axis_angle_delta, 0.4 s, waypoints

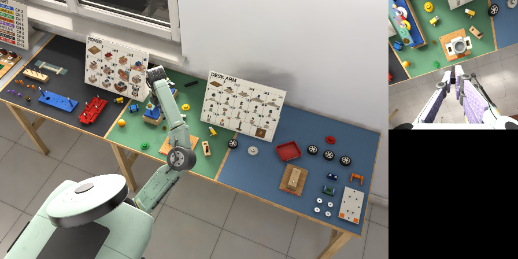R 740 73 345, 1 -1 -100, -33 -94 0, 8. Base. Camera -127 -519 1669, 51 26 -82, 41 -91 -3

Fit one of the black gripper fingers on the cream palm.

position: 3.9 0.4 -0.2; rotation: 0.02 0.00 1.00 15.5; gripper: 0.0
base: 0.0 0.0 0.0
